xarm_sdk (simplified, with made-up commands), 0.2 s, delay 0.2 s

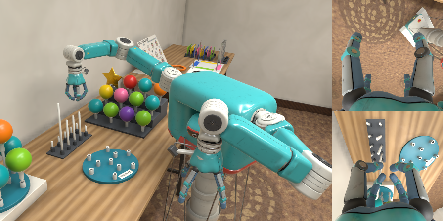R 420 -509 1017, -1 1 -100, 22 98 0, 23, tips 0 -22 120, 15 0 119, 0 15 119, -15 0 119. L 439 331 1083, 0 0 -100, 0 -100 0, 126, tips 0 73 123, 73 0 123, 0 -73 123, -73 0 123. Base. Camera 935 734 1602, -59 -68 -43, -78 62 7
right.set_servo_cartesian([420.0, -508.9, 1017.1, 179.7, -0.6, 167.4])
right.set_gripper_position(157)
right.move_thumb(0.0, -21.7, 120.2)
right.move_index(14.9, 0.0, 118.9)
right.move_middle(0.0, 15.0, 118.9)
right.move_ring(-15.0, 0.0, 118.9)
left.set_servo_cartesian([438.9, 331.3, 1083.3, 180.0, 0.2, 0.1])
left.set_gripper_position(850)
left.move_thumb(0.0, 72.7, 123.1)
left.move_index(72.8, 0.0, 123.1)
left.move_middle(0.0, -72.8, 123.1)
left.move_ring(-72.8, 0.0, 123.1)
base.move(0.0, 0.0, 0.0)

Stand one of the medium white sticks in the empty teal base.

right.set_servo_cartesian([430.6, -537.7, 954.9, 179.8, -0.2, 167.3])
right.set_gripper_position(271)
right.move_thumb(0.0, -27.2, 122.6)
right.move_index(27.1, 0.0, 123.0)
right.move_middle(0.0, 27.1, 123.0)
right.move_ring(-27.1, 0.0, 123.0)
base.move(0.2, 0.0, 0.0)
